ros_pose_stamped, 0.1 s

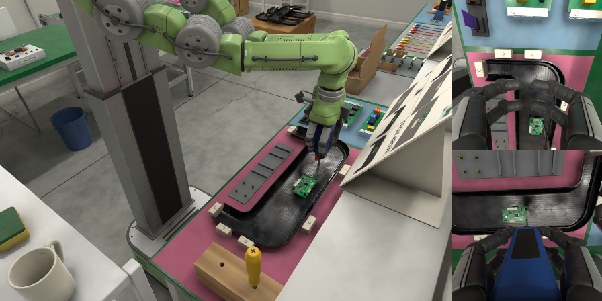R 570 102 927, 1 0 -100, 1 100 0, 35, tips 19 -26 146, 18 25 146, -18 26 146, -18 -25 146. L 510 265 875, 0 0 -100, 100 1 0, 12, tips 18 14 131, 18 -14 131, -18 -14 130, -18 14 130. Base. Camera 798 -567 1477, -50 58 -64, 79 61 -7
right_pose: {position: {x: 0.5702, y: 0.1018, z: 0.9267}, orientation: {x: 0.003, y: 1.000, z: -0.002, w: 0.004}}
right_gripper: {position: 0.0351}
right_thumb: {thumb_x: 0.0187, thumb_y: -0.0259, thumb_z: 0.1457}
right_index: {index_x: 0.0184, index_y: 0.0252, index_z: 0.1457}
right_middle: {middle_x: -0.0184, middle_y: 0.0262, middle_z: 0.1459}
right_ring: {ring_x: -0.0184, ring_y: -0.0251, ring_z: 0.1459}
left_pose: {position: {x: 0.5103, y: 0.2648, z: 0.8751}, orientation: {x: 0.705, y: 0.710, z: 0.000, w: 0.001}}
left_gripper: {position: 0.0118}
left_thumb: {thumb_x: 0.0184, thumb_y: 0.0140, thumb_z: 0.1308}
left_index: {index_x: 0.0184, index_y: -0.0137, index_z: 0.1306}
left_middle: {middle_x: -0.0184, middle_y: -0.0140, middle_z: 0.1301}
left_ring: {ring_x: -0.0184, ring_y: 0.0140, ring_z: 0.1304}
base: {forward: 0.0000, left: 0.0000, turn_left: 0.000}

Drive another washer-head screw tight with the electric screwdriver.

right_pose: {position: {x: 0.5678, y: 0.1003, z: 0.9178}, orientation: {x: 0.003, y: 1.000, z: -0.002, w: 0.001}}
right_gripper: {position: 0.0197}
right_thumb: {thumb_x: 0.0184, thumb_y: 0.0004, thumb_z: 0.1355}
right_index: {index_x: 0.0194, index_y: -0.0099, index_z: 0.1307}
right_middle: {middle_x: -0.0174, middle_y: -0.0108, middle_z: 0.1291}
right_ring: {ring_x: -0.0174, ring_y: 0.0099, ring_z: 0.1307}
left_pose: {position: {x: 0.5108, y: 0.2650, z: 0.8749}, orientation: {x: 0.705, y: 0.710, z: 0.000, w: 0.000}}
left_gripper: {position: 0.0119}
left_thumb: {thumb_x: 0.0184, thumb_y: 0.0135, thumb_z: 0.1309}
left_index: {index_x: 0.0184, index_y: -0.0135, index_z: 0.1306}
left_middle: {middle_x: -0.0184, middle_y: -0.0136, middle_z: 0.1302}
left_ring: {ring_x: -0.0184, ring_y: 0.0139, ring_z: 0.1304}
base: {forward: 0.0001, left: 0.0000, turn_left: 0.000}
